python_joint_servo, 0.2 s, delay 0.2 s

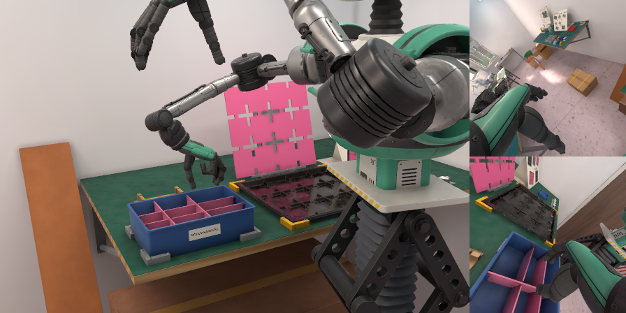R joints 78 60 -96 93 102 -110 -151, 343 -333 154, -6 0 -100, -99 -11 6, 49, tips 15 13 124, 24 77 126, 6 78 125, -10 41 63, -22 40 56. L joints 93 44 -46 111 72 -114 53, 429 171 534, 0 0 -100, -100 0 0, 96, tips 15 12 123, 21 -106 124, 4 -106 125, -13 -107 122, -28 -104 102. Torso joints 400. Base. Camera 486 895 592, -18 -94 -29, -98 19 -3
right.servo_j([1.368, 1.048, -1.670, 1.622, 1.783, -1.919, -2.640])
right.gripper.move(0.049)
right.move_thumb(0.015, 0.013, 0.124)
right.move_index(0.024, 0.077, 0.126)
right.move_middle(0.006, 0.078, 0.125)
right.move_ring(-0.010, 0.041, 0.063)
right.move_little(-0.022, 0.040, 0.056)
left.servo_j([1.624, 0.773, -0.803, 1.931, 1.254, -1.996, 0.920])
left.gripper.move(0.096)
left.move_thumb(0.015, 0.012, 0.123)
left.move_index(0.021, -0.106, 0.124)
left.move_middle(0.004, -0.106, 0.125)
left.move_ring(-0.013, -0.107, 0.122)
left.move_little(-0.028, -0.104, 0.102)
torso.move(0.400)
base.move(0.000, 0.000, 0.000)

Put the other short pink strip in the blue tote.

right.servo_j([1.374, 1.288, -1.612, 1.802, 1.929, -1.898, -2.408])
right.gripper.move(0.060)
right.move_thumb(0.015, 0.009, 0.124)
right.move_index(0.023, 0.085, 0.125)
right.move_middle(0.006, 0.084, 0.125)
right.move_ring(-0.010, 0.041, 0.065)
right.move_little(-0.021, 0.040, 0.058)
